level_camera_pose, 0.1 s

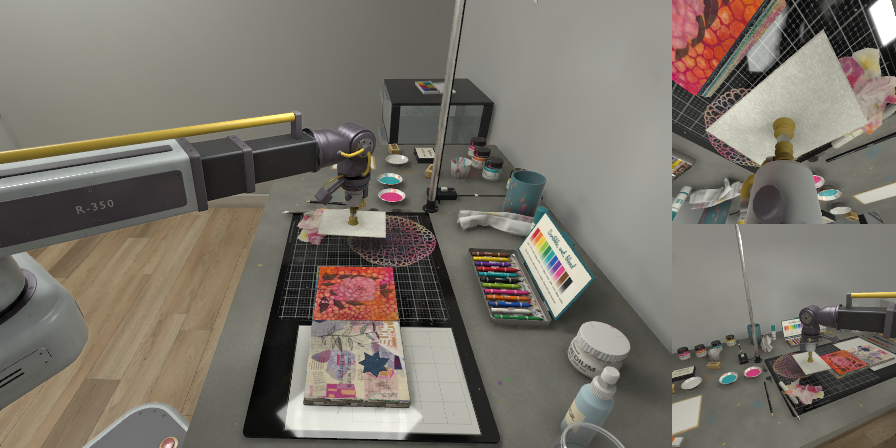R 33 483 737, 0 100 0, -86 0 51, 0. Camera 553, -1 55 84, 100 1 0
R508621434500600500414500551000

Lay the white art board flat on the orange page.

R509621418500600499413500549000
